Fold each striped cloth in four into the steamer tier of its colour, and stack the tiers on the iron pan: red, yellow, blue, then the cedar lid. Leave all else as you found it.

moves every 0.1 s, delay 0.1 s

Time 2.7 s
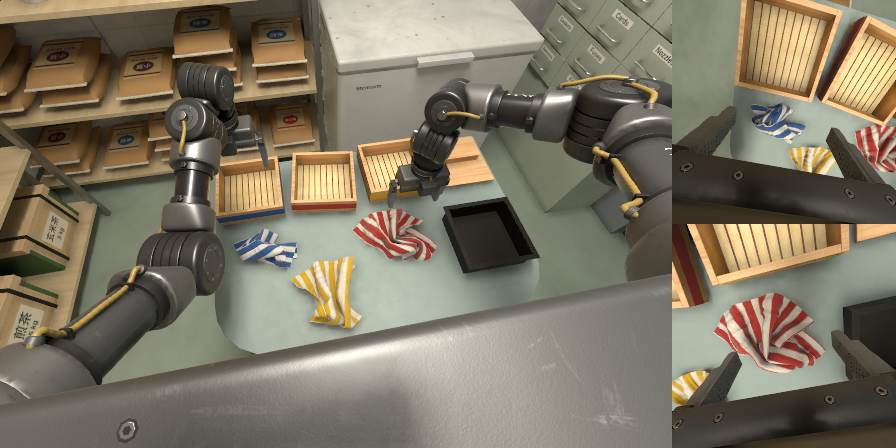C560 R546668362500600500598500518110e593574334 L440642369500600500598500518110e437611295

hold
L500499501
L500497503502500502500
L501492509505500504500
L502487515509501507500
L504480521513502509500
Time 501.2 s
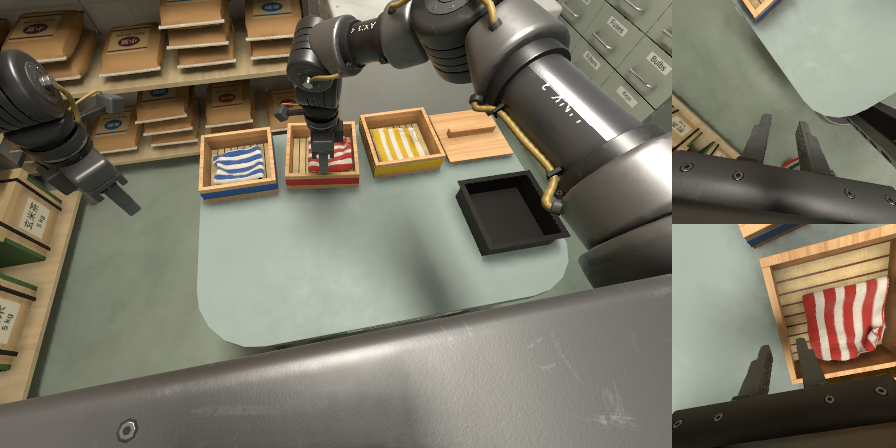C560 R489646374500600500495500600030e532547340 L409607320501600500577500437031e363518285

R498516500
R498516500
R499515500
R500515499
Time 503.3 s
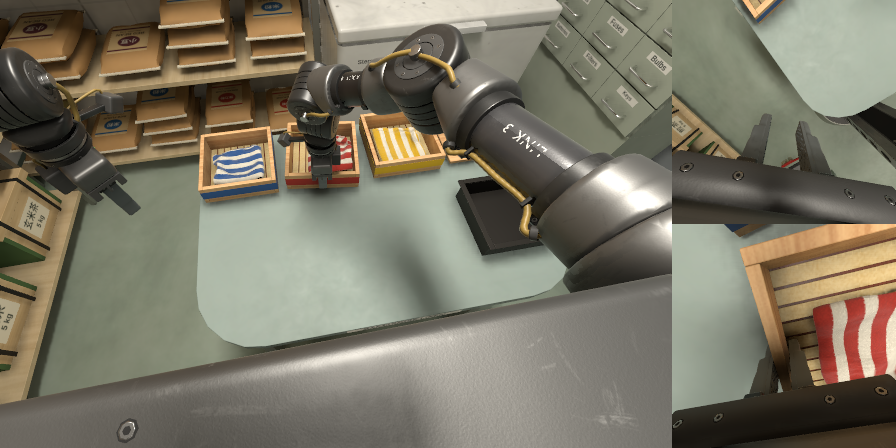C560 R488663374500600500495500600011e527562337 L409607320501600500577500437031e363517285

hold
R500500500500500500489
hold
hold
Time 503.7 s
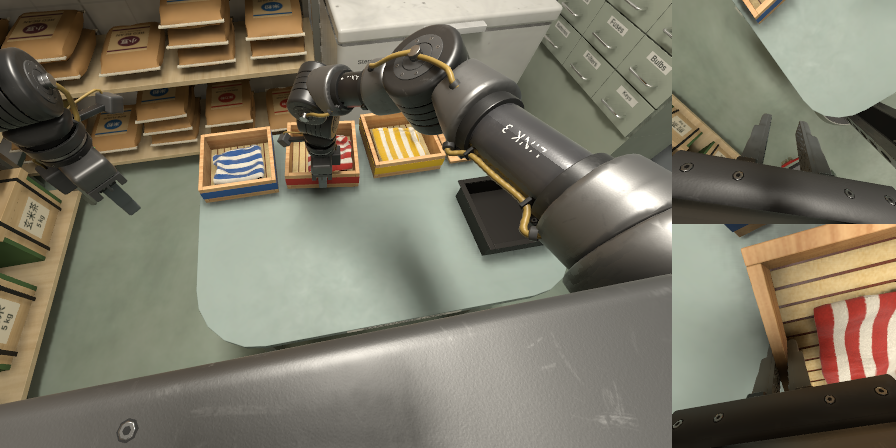C560 R488663374500600500495500600010e527562337 L409607320501600500577500437031e364517285

hold
hold
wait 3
R500497500
R500495499
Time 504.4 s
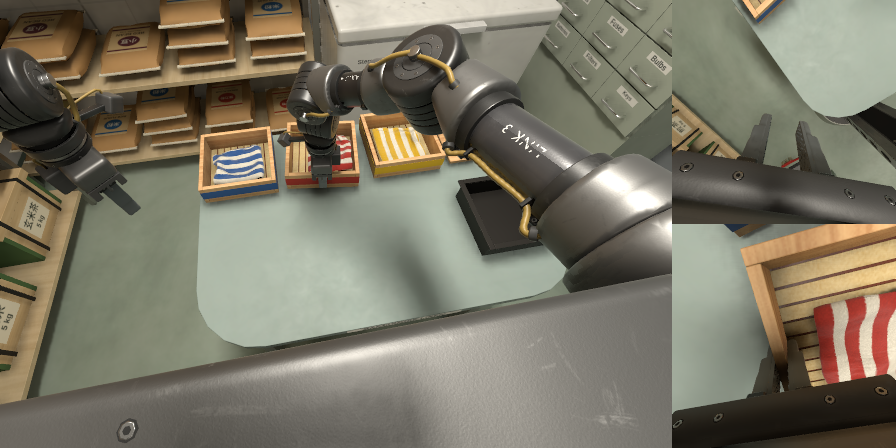C560 R488663374500600500495500600010e527562337 L409607320501600500577500437031e363517285

R500492500
R500491500
R500489500
R500488500
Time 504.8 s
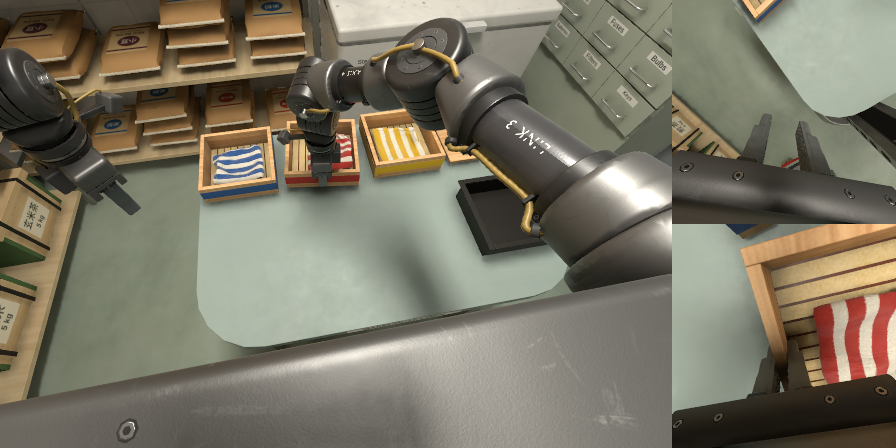C560 R488661373500600499495501600010e528560338 L409607320501600500577500437031e364517284

R500488500
R500489500
R500490500502500501500
R500490500
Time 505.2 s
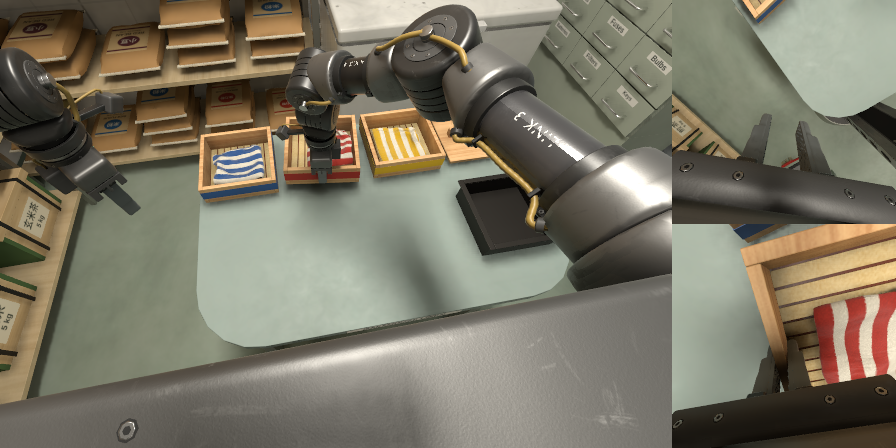C560 R488657373500600500495500600010e530557339 L409607320501600500577500437031e364517284

R500492500
R500494499
R500496500
hold
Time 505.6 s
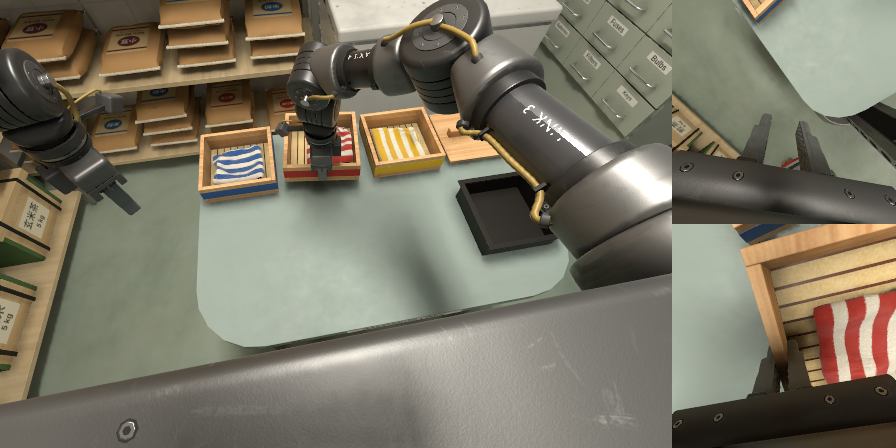C560 R488655373499600501495499600010e532555340 L409607320501600500577500437031e363517284

hold
hold
R502495497
R503491494
R505487491501500499500
